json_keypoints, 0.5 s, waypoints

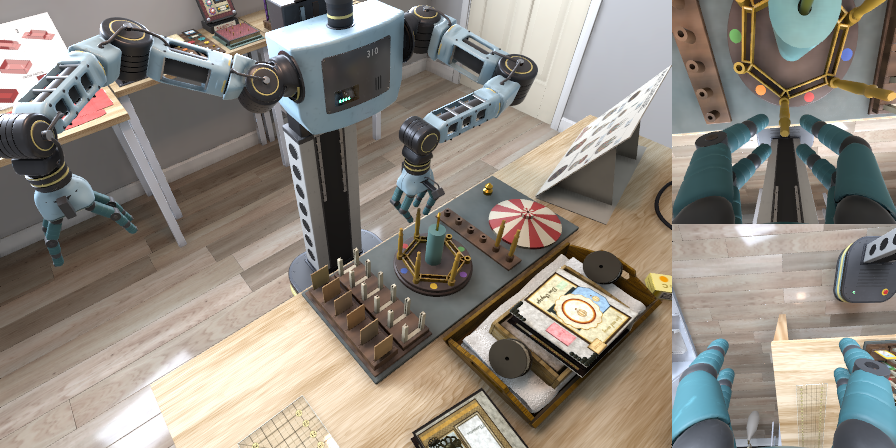R 215 -671 326, 0 0 -100, 0 100 0, 112, tips 19 -66 131, 19 66 131, -19 66 131, -19 -66 131. L 353 -10 116, 0 0 -100, -6 -100 0, 31, tips 19 24 131, 19 -24 131, -19 -22 131, -19 22 131. Base. Camera 932 -556 870, -62 34 -71, 54 84 -7
{"right": {"points": [215.4, -671.6, 445.8, 215.2, -737.2, 325.6, 215.2, -605.5, 325.9], "thumb": [18.6, -65.8, 131.2], "index": [18.6, 65.7, 131.2], "middle": [-18.6, 65.7, 131.2], "ring": [-18.6, -65.7, 131.2]}, "left": {"points": [352.6, -10.0, 236.2, 351.2, -35.4, 116.1, 354.1, 16.0, 116.2], "thumb": [18.6, 23.9, 131.1], "index": [18.6, -23.8, 131.4], "middle": [-18.6, -22.0, 131.0], "ring": [-18.6, 22.0, 131.1]}, "base": [0.0, 0.0, 0.000]}

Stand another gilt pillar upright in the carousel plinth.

{"right": {"points": [215.3, -671.5, 445.7, 215.2, -737.2, 325.6, 215.2, -605.5, 325.8]}, "left": {"points": [354.2, -9.1, 271.8, 352.5, -40.7, 151.8, 356.0, 23.0, 151.9], "thumb": [18.6, 30.5, 131.2], "index": [18.6, -29.9, 131.4], "middle": [-18.6, -30.1, 131.1], "ring": [-18.6, 30.1, 131.2]}, "base": [0.0, 0.1, 0.000]}
